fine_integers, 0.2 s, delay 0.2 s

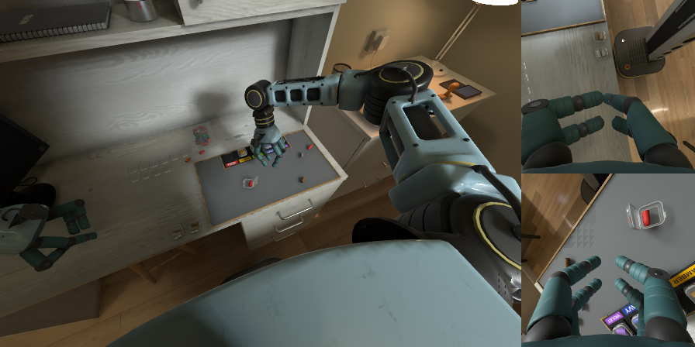R 448 -201 72, -38 -5 -92, 65 69 -31, 18, tips 19 -17 131, 19 17 131, -19 17 131, -19 -17 131. L 347 295 163, -7 -42 -91, -98 18 0, 0, tips 1 0 132, 19 -13 105, -19 -13 106, -19 12 105. Base. Head -22 57. Camera 118 -26 564, 50 -20 -84, -37 -93 0
44822,-20134,7195,-10805,-25665,2799,1786,1858,-1703,13092,1857,1703,13098,-1857,1712,13075,-1857,-1727,13073,34725,29458,16332,17852,-21327,3956,0,129,-11,13224,1857,-1278,10526,-1857,-1257,10575,-1857,1240,10549,0,0,0,-3826,9962

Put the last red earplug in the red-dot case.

47280,-32145,7448,-13329,-24456,-945,1790,1858,-1708,13089,1857,1714,13093,-1857,1722,13070,-1857,-1737,13067,34713,29448,16342,17856,-21335,3937,0,127,7,13230,1857,-1292,10566,-1857,-1285,10600,-1857,1266,10628,4,9,0,-3824,9960
